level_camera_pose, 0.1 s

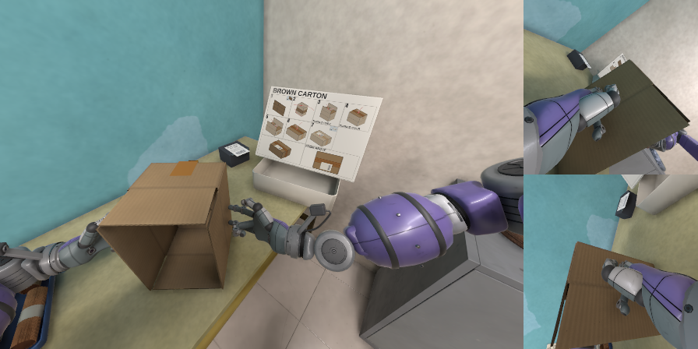R -80 321 230, -96 -13 -24, -27 44 85, 0, tips 54 91 67, 27 144 96, 6 33 82, -17 145 97. L -291 360 217, 97 -1 -26, -26 -5 -96, 0, tips 55 -91 68, 27 -144 97, 6 -33 83, -17 -147 95. Base. Camera 505, 0 60 80, 100 0 0
R480580307404487476473544585000t500500500i500500500m500500500r500500500 L427590304597499474474495404000t500500500i500500500m500500500r500500500 B500500500

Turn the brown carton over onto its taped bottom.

R478580308404487477473546585000m500500501 L429589304597498474474494404000t499500500
